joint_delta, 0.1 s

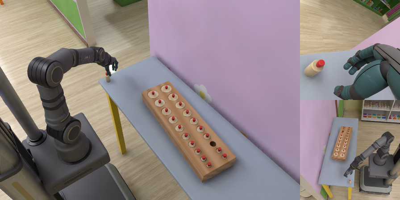R joints -25 -1 11 122 -4 21 6, 395 253 90, 0 0 -100, 84 55 0, 32, tips 13 17 104, 19 62 106, 5 61 105. Torso joints 369. Base. Camera 38 -693 939, 35 58 -74, 83 -55 -4

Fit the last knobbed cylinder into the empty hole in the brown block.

R469534529483461483547500t500500500i500500500m500499500 B500500500
